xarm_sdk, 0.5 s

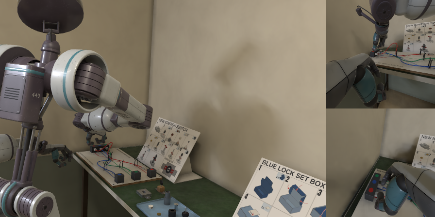R 706 231 873, 26 28 -92, 82 -57 5, 12, tips 24 35 134, 26 81 136, 9 55 93. L 467 248 810, 27 -50 -82, -96 -10 -26, 10, tips 24 -37 134, 26 -79 136, 9 -54 93. Base. Camera -975 -980 1481, 90 41 -17, 42 -91 6
right.set_servo_cartesian([705.8, 230.5, 872.7, 176.6, -22.4, 56.3])
right.set_gripper_position(85)
right.move_thumb(24.2, 35.5, 133.7)
right.move_index(26.1, 81.0, 135.6)
right.move_middle(8.7, 54.6, 92.8)
left.set_servo_cartesian([466.7, 248.5, 810.2, -162.6, -30.6, -93.2])
left.set_gripper_position(69)
left.move_thumb(24.1, -36.7, 133.7)
left.move_index(26.3, -79.4, 135.5)
left.move_middle(8.6, -54.3, 93.1)
base.move(0.0, 0.0, 0.0)

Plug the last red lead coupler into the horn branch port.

right.set_servo_cartesian([704.1, 233.5, 924.6, 174.7, -16.7, 57.2])
right.set_gripper_position(54)
right.move_thumb(24.2, 39.1, 132.5)
right.move_index(26.1, 76.9, 134.3)
right.move_middle(8.7, 54.0, 91.1)
left.set_servo_cartesian([466.8, 248.5, 810.4, -162.6, -30.6, -93.2])
left.move_thumb(23.5, -36.8, 133.2)
left.move_index(25.8, -79.1, 135.4)
left.move_middle(8.5, -54.3, 92.8)
base.move(-0.1, -0.1, 0.0)
